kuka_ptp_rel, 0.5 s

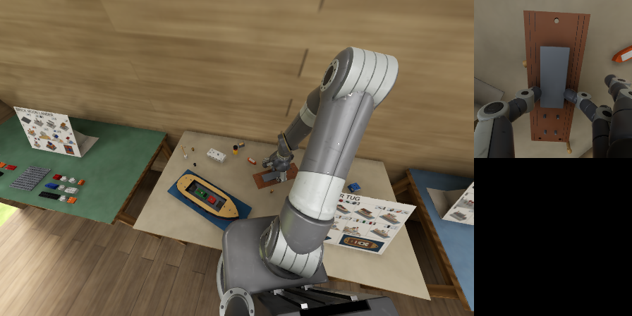R joints 28 36 11 128 -28 21 -14, 451 -124 103, 0 0 -100, 98 20 0, 37, tips 0 -32 175, 30 95 176, 0 29 177, -30 99 175. Torso joints 888. Base. Camera 12 148 926, 57 -7 -82, -12 -99 0

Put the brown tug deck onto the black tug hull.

PTP_REL {A1 -7.22, A2 -3.40, A3 5.00, A4 5.88, A5 -9.02, A6 -1.00, A7 -10.38}
GRIP(22.3)
